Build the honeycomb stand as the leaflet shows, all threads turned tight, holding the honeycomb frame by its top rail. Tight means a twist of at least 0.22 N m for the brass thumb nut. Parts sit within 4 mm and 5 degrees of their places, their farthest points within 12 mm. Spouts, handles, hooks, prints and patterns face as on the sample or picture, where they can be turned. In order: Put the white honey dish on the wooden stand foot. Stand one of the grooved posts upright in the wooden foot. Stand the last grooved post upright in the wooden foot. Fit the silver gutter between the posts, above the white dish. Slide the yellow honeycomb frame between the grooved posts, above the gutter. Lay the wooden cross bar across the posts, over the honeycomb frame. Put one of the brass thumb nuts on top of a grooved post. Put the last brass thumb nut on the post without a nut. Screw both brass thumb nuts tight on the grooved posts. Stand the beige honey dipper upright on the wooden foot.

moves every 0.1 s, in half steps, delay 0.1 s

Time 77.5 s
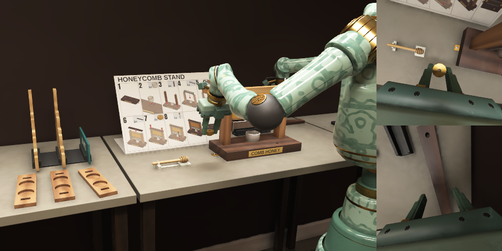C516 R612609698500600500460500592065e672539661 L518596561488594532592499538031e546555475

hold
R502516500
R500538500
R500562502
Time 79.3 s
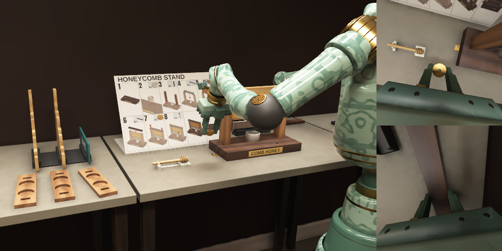C516 R612625698500600500460500592040e665546656 L518596561488594532592499538031e546555475

R496458490
R480432470
R462412446
R452402432
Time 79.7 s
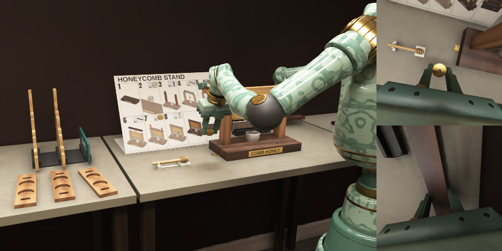C516 R609615694500600500460500592040e670542659 L518596561488594532592499538031e546555475

R447402424e492460514
R447402420
R449402420
R451402418
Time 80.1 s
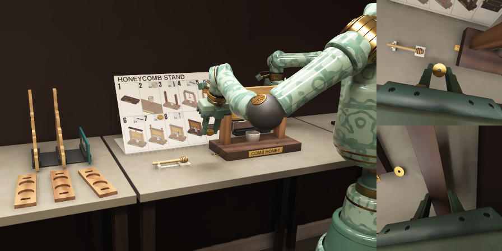C516 R598595678500600500460500592040e667533662 L518596561488594532592499538031e546555475

R453402416
R459402414498502500500
R461402412
R461406408
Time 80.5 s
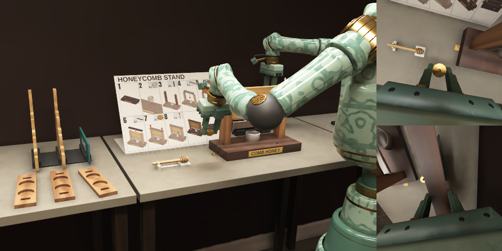C516 R589574661500600500461500592040e659523662 L518596561488594532592499538031e546555475

R457412402
R453422396
R451430392
R449440390
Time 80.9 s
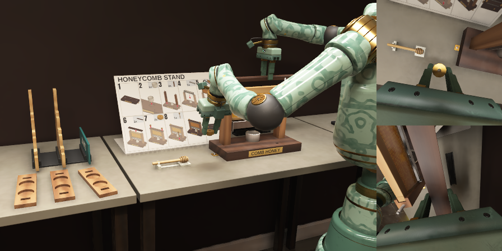C516 R579557640500600500461500592040e646511658 L518596561488594532592499538031e546555475

R447450388
R447464388
R449480396500502500500e428482440
R468506432
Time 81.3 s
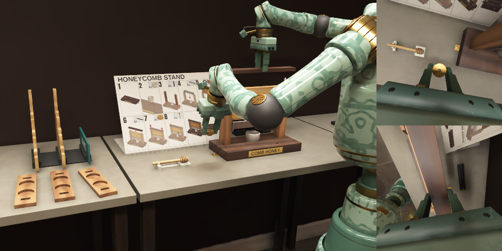C516 R568548616501600500461501592040e630503646 L518596561488594532592499538031e546555475

R488526470
R500522496
R502508502
hold
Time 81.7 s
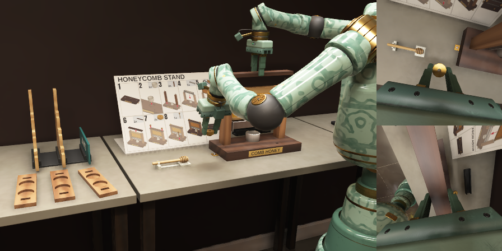C516 R565551610501600500462500592040e627506644 L518596561488594532593499538031e546555475

hold
hold
R500502500
R500504500
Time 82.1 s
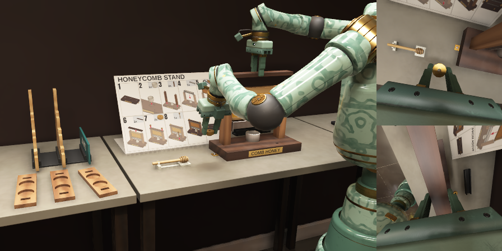C516 R565552610501600500462500592040e627506644 L518596561488594532592499538031e546555475

R500508498
R502508498
R502508500
R500508500
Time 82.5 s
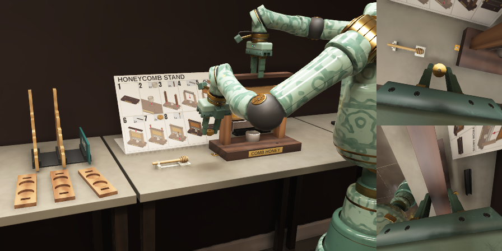C516 R565554610501600500462501592040e627508644 L518596561488594532592499538031e546555475

R500510500
R502510500
R502508500
R502508500
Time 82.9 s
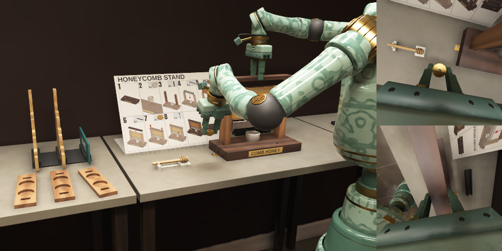C516 R564556610501600500462501592040e627509645 L518596561488594532592499538031e546555475

R500508498
R500508498
R502508498
R502510500
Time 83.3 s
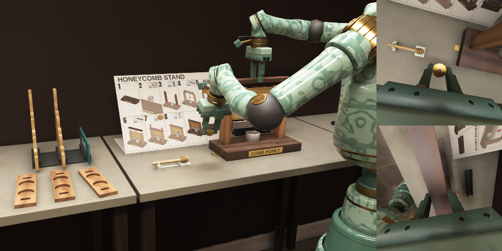C516 R564558610501600500462500592040e627511645 L518596561488594532592499538031e546555475

R502510500
R502508500
R502508500
R500508500
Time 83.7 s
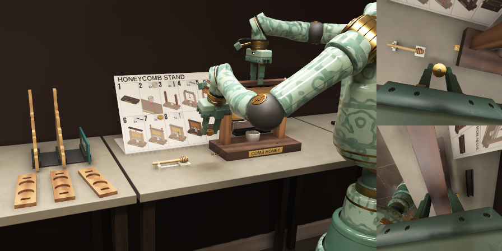C516 R565560610501600500462500592040e627512645 L518596561488594532592499538031e546555475

R500506500
R500504498
R502502498
hold
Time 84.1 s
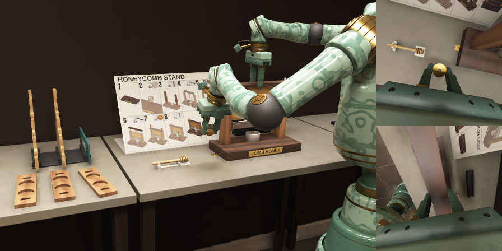C516 R564562610500600500462500592040e627513645 L518596561488594532592499538031e546555475

hold
hold
hold
R500498500
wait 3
R502500500500500500521
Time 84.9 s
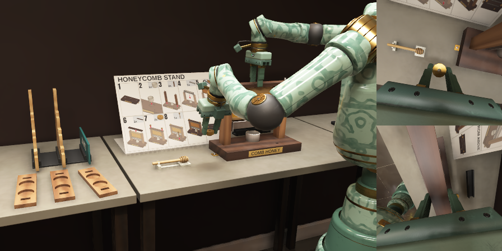C516 R564562610501600500462500592040e627513645 L518596561488594532592499538031e546555475

hold
hold
hold
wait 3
R502486500
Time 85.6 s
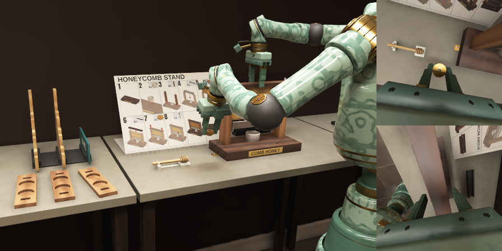C516 R564562610501600500462501592061e627513645 L518596561488594532592499538031e546555475

R502470500
R502448504500482500500
R502432512500460500500
R504440532500444500500
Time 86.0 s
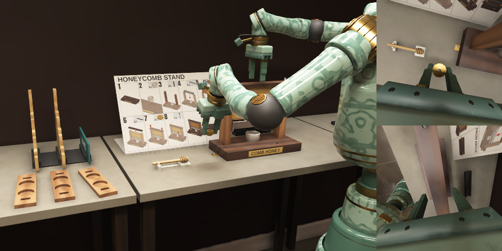C516 R565554611500600500454500589061e627509645 L518596561488594532592499538031e546555475

R506466556500434500500
R509502578498430500500
R511532594498430500500e528560524
R517552600500432500500e534578522
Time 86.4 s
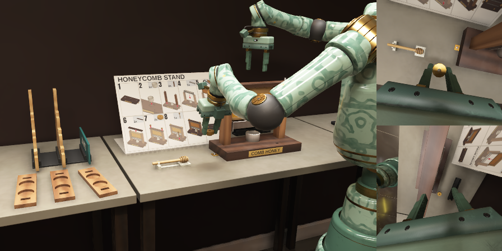C516 R566550624500600498418501557061e631509648 L518596561488594532592499538031e546555475

R521564600502436502493
R527572596502440502500
R535576590502446500500
R543582580502452500500
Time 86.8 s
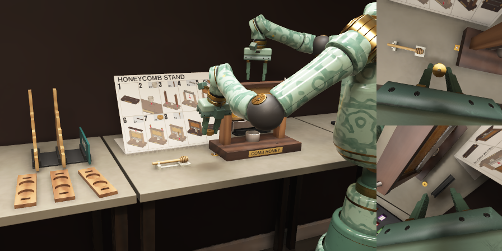C516 R572566647501600498400501509054e641529652 L518596561488594532592499538031e546555475

R548588568502458500500
R552596544502462500500
R556602516502466500500e560580490
R558602488500472502500
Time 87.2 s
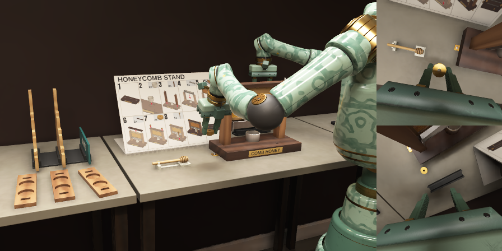C516 R583586657501600499402501480054e653545652 L518596561488594532592499538031e546555475

R558600468500476502500
R554594458502480500500
R548588456502484500500
R536568464500488500500
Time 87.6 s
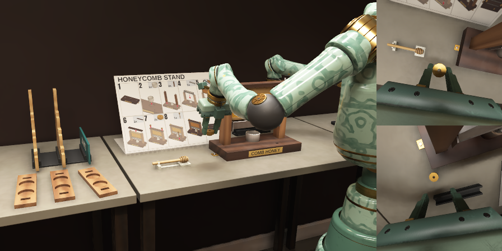C516 R594607649501600500406501465054e666558648 L518596561488594532592499538031e546555475

R524546478500492500500
R512524488
hold
hold
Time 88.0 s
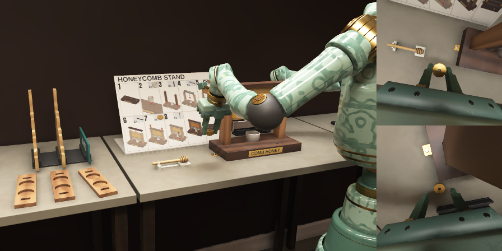C516 R597613646501600500408501462054e669562646 L518596561488594532592499538031e546555475

hold
R500512502
R500526502
R500542500
R500550502
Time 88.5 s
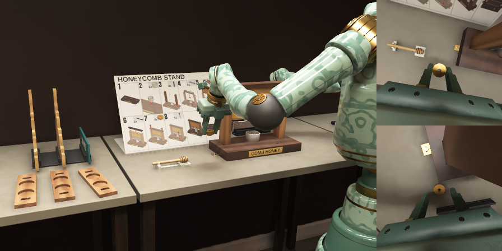C516 R597617646501600500408501462054e669563645 L518596561488594532592499538031e546555475

R500542500e498520480
R502526500
R502512500
R500506500
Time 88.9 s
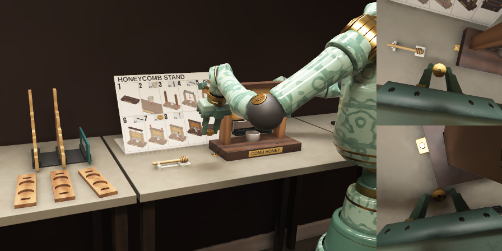C516 R597625647501600500408501462054e669566642 L518596561488594532592499538031e546555475

hold
hold
R500498500500500500471
hold
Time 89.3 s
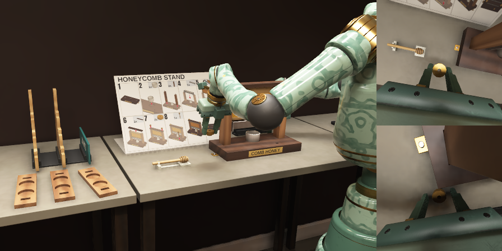C516 R597625647501600500408501462054e669566642 L518596561488594532592499538031e546555475

hold
R502500498
hold
R502500500500500500493
